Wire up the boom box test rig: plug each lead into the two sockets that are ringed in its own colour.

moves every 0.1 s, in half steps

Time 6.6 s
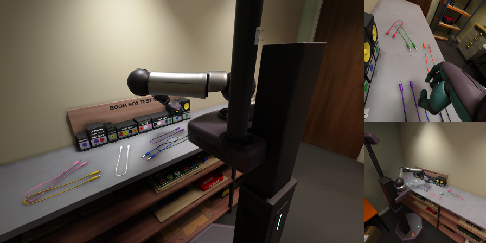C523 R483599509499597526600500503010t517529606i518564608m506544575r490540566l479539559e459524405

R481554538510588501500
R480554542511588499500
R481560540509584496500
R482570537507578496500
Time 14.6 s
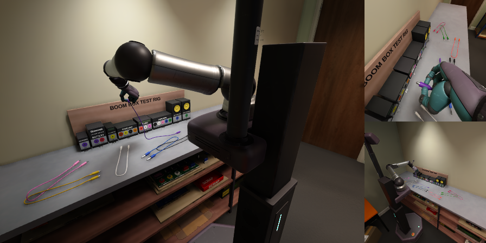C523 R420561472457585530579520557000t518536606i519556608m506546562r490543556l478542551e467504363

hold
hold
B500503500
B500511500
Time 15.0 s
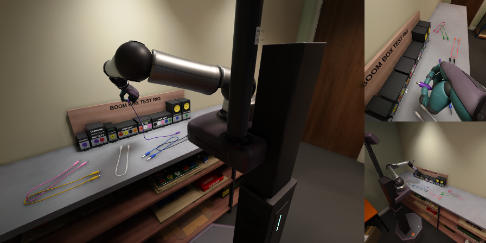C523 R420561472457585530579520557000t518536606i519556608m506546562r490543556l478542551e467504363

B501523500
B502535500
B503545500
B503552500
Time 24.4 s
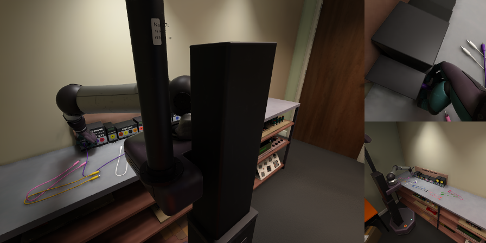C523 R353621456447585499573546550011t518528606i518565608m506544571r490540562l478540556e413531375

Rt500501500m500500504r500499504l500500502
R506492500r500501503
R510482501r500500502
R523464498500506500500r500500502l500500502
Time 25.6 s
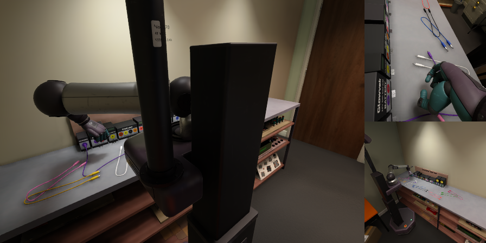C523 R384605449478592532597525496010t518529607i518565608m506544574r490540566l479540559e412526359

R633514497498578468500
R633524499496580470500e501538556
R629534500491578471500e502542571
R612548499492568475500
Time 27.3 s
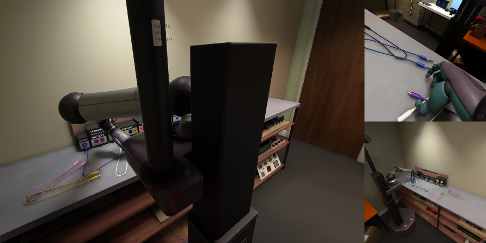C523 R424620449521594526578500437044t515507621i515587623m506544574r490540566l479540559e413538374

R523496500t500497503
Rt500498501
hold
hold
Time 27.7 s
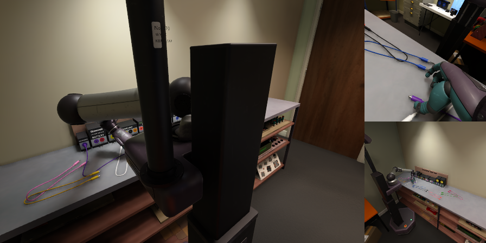C523 R426620449521594527578500437047t516505623i515589624m506544574r490540566l479540559e413538373

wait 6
R502502501
R502506501
R502514499
R504520499
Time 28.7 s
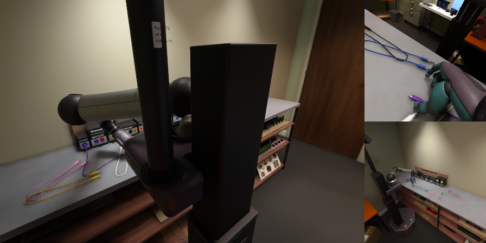C523 R426621449522594527578500437047t516504623i515589624m506544574r490540566l479540559e413539373

R502524501
R499522504
R489516509
R479508517
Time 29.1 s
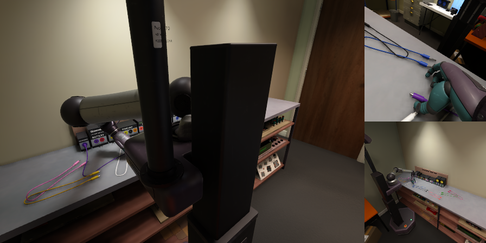C523 R425625450522594527578500437047t516504623i515589624m506544574r490540566l479540559e414541375

R470502525
R467498528t499498500
R475488522t498498500
R486476513t498497500
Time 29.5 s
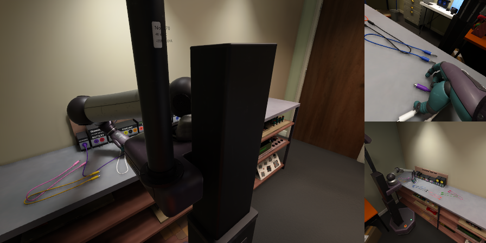C523 R420625454521594527578500437047t516505623i515589624m506544574r490540566l479540559e415542381

R497468503t499499500
R502470499
R504480499
hold
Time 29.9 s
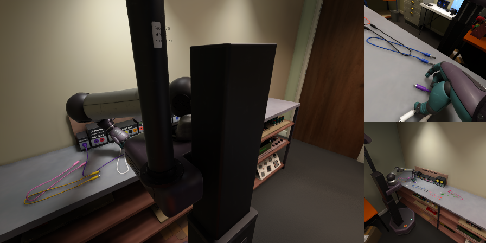C523 R419620454521594527578500437048t515504623i515589624m506544574r490540566l479540559e415539381

hold
hold
R497498489t501502498i500497495
R491500479t502508492i501488484
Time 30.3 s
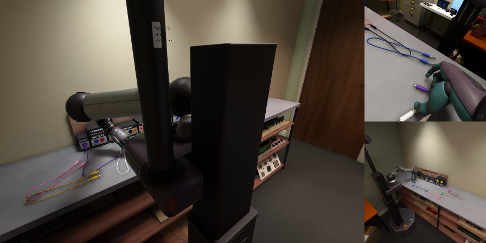C523 R419620454522594526578500437045t515505622i515586621m506544574r490540566l479540559e414539380

R486500469t501512484i501489485e497506474
R484500469t500511486i501490490e499504475
R486500469t500509491i501491497
R487500472t501509497i501489500
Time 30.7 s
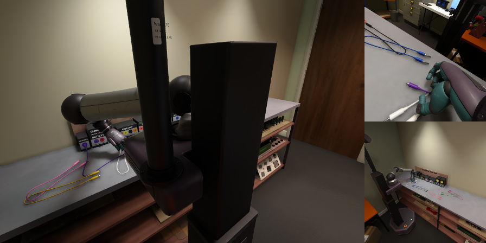C523 R416620449521594527578500437023t516519607i517571608m506544574r490540566l479540559e414539376

R491502479t502511499i501495500
Rt501509500i501495500
Rt499498499i500498499r500500499
Rt499496500i500498500r499500500
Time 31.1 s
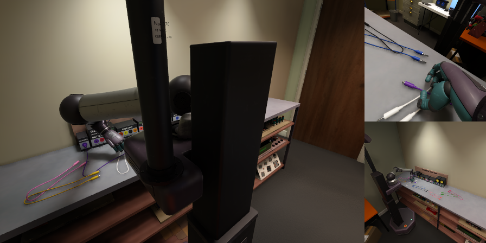C523 R415621447522594527578500437014t517526606i518565607m506544574r490540566l479540559e414539375

R502498499t500499500i500499500r499500500
Rr500500501
Rt501504500r501500500
Rt500501499i500498499
Rt500503498i500496498m500500498r500500498l500500499
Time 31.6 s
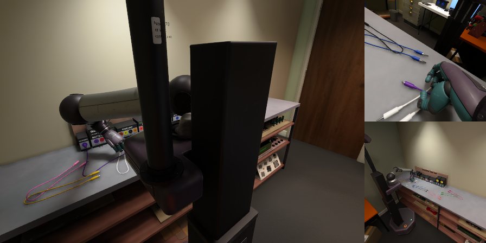C523 R415621447521594527578500437012t517527606i518564608m506544574r490540566l479540559e414539374

Rt500501500i500499500m500499500r499500500l500499500
Rt500503500i500498500m500500499r500500499
Rt500500501i499502501m500500502r500500501
R510504509m500500501
R524514525
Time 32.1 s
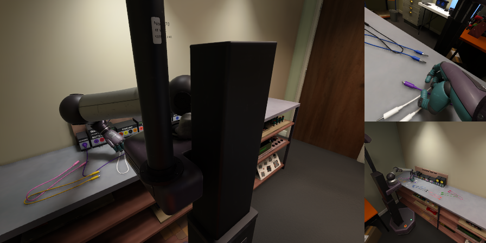C523 R415621447521594527578500437009t517529606i518564608m506543574r490540566l479539559e414539375

R533526538i500501500
R537534541
R528538533
R518538517
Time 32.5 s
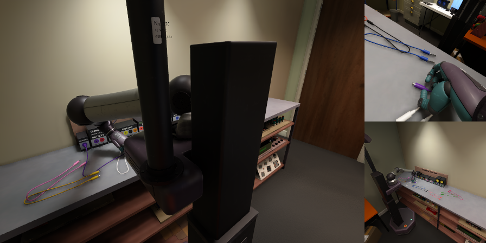C523 R420626453522594526578500437010t517529606i518565608m506543574r490540566l479539559e415542380

R509530506
R504520501
hold
hold
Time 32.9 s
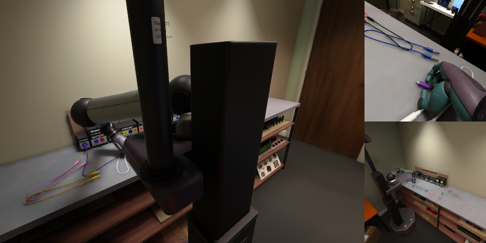C523 R421630454521594527578500437010t517529606i518565607m506543574r490540566l479539559e416544382

hold
Rt500504501i500496501
hold
Ri500495501
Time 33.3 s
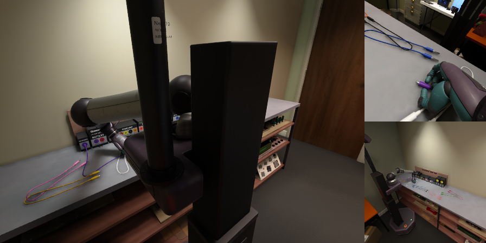C523 R421629454521594527578500437006t518532606i518562608m506543574r490540566l479539559e416544382

Rt500503500i501495500
Ri501495500
Rt500498500i501495500
Rt500498500i500499500
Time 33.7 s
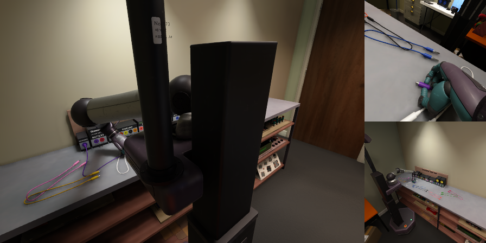C523 R421630454522594527578500437003t518533606i519557608m506543574r490540566l479539559e416544382

Rt500501499i500498499m500500499r500500499
Rt500505498i500497498m500500497r500500497l501501498
Ri500496498
Rt500505498i501495498m500500497r500500497l501501497
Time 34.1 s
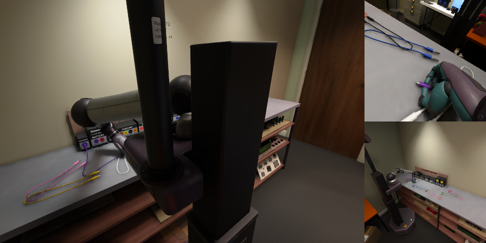C523 R421630454522594527578500437001t518535605i519557607m507543571r490540564l479540557e416544382

Rt500505499m500500497r500500497
Rm500500497r500500497l500500498
Rm500500497r500500497l500500498
hold
Rm500500497r500501497l500501498
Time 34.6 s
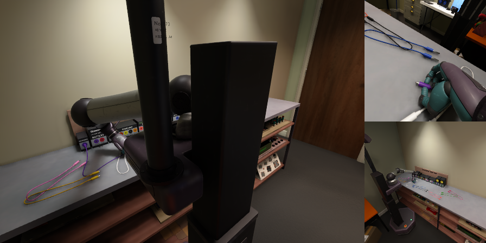C523 R421630454522594527578500437000t518535605i519557607m507543567r490540560l479540554e416544382

R502500499t500507497i501492497m500500497l500501498
R502492499t502516491i503484491m500501498
R502480499t503525483i505477483r499501499e496496491
R500458500502498501500m500501499l500501499
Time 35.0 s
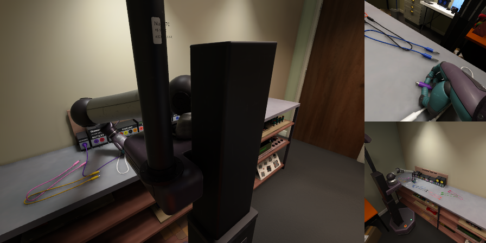C523 R421629454521594526578500437000t518536605i519556607m507544565r490541558l479541552e416544382

R501434498502494501500t503522486i505480486m500501498r500501498l500501498
R500404500504480501500t502518490i503483490m500500497r500501497
R502382499508464502500t502513493i503487493m500501497l500501498
R502364499510450503500t502513493m500501499r500501499
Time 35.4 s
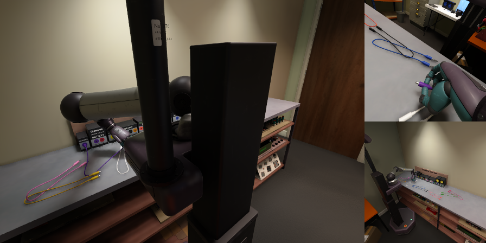C523 R421615454518594530584502445000t518536606i519556608m507545562r490542555l478542550e413536374

R502354499511444505500t502514492i503486491r500501500e493424386
R501348498511440505500t502517490i504483489m500500501l500500501e502426385
R501348498511438505500t503520488i505481487
R499348498511438507500t503522485i505479484
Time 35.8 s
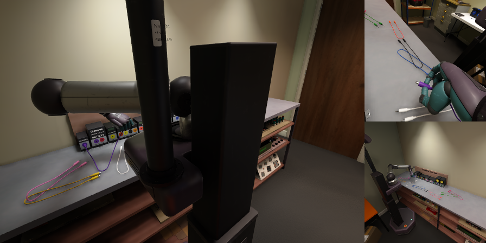C523 R420590455503592540597507477000t518536606i519556608m507546562r490543555l478543550e413522355

R495350495511438507500t504525483i506477482l501499500
R488352492510436509500t504527480i506475479
R475356485509434511500i506475480e547400417
R457368474507432512500t504525482i506477481
